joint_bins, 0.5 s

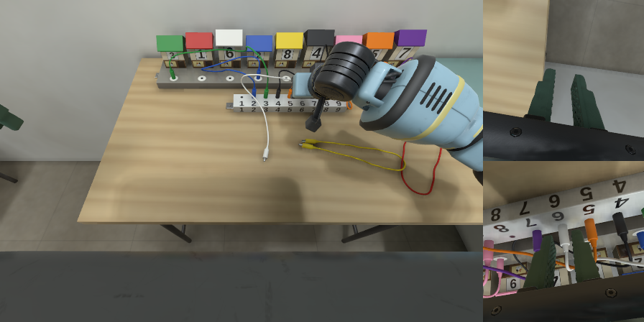R joints 98 36 -69 105 36 -82 63, 638 -169 59, 64 -1 -77, 1 100 -1, 20. L joints 143 78 -93 119 98 -98 37, 436 391 183, 8 0 -100, 8 100 0, 20. Torso joints 296. Base. Head 0 60. Camera 214 0 439, 50 0 -87, 0 -100 0

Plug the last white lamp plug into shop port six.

155 126 146 151 177 74 136 46 128 128 128 127 128 128 128 46 127 128 128 128 128 128
